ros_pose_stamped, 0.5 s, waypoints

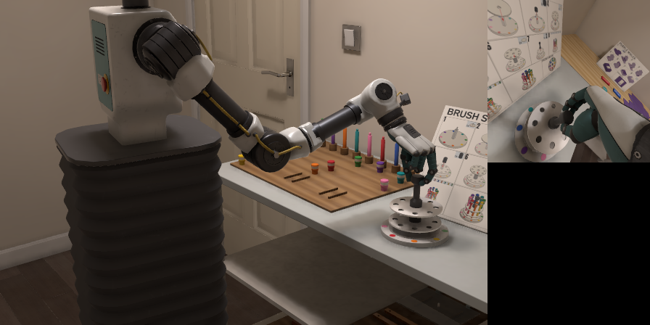R 574 -322 150, 2 0 -100, 38 -92 1, 20, tips 13 29 124, 24 64 125, 6 64 125, -10 43 56, -22 42 51. Base. Camera -415 -1450 691, 40 86 -32, 90 -43 -3
pose: {position: {x: 0.5739, y: -0.3224, z: 0.1501}, orientation: {x: 0.981, y: 0.194, z: 0.009, w: 0.002}}
gripper: {position: 0.0205}
thumb: {thumb_x: 0.0127, thumb_y: 0.0286, thumb_z: 0.1241}
index: {index_x: 0.0244, index_y: 0.0640, index_z: 0.1252}
middle: {middle_x: 0.0061, middle_y: 0.0642, middle_z: 0.1252}
ring: {ring_x: -0.0105, ring_y: 0.0433, ring_z: 0.0558}
little: {little_x: -0.0220, little_y: 0.0418, little_z: 0.0510}
base: {forward: 0.0000, left: 0.0000, turn_left: 0.000}

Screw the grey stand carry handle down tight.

pose: {position: {x: 0.5740, y: -0.3226, z: 0.1477}, orientation: {x: 0.981, y: 0.194, z: 0.008, w: 0.001}}
gripper: {position: 0.0052}
thumb: {thumb_x: 0.0295, thumb_y: 0.0647, thumb_z: 0.1079}
index: {index_x: 0.0203, index_y: 0.0431, index_z: 0.1172}
middle: {middle_x: 0.0053, middle_y: 0.0466, middle_z: 0.1173}
ring: {ring_x: -0.0107, ring_y: 0.0436, ring_z: 0.0554}
little: {little_x: -0.0215, little_y: 0.0418, little_z: 0.0511}
base: {forward: 0.0000, left: -0.0001, turn_left: 0.000}
